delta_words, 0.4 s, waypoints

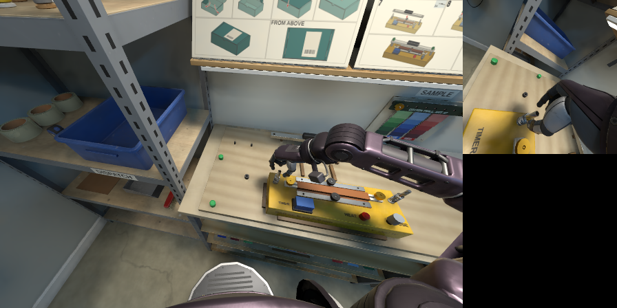R 149 398 280, 0 100 0, -75 0 66, 17, tips 13 19 105, 12 60 106, 5 37 63, -8 34 55, -18 33 50. Base. Camera 546, 0 75 66, 100 0 0

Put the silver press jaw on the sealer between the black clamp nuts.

R right 0 open 33t500478500i502522500m498524534r498512532l500503522 B500500500
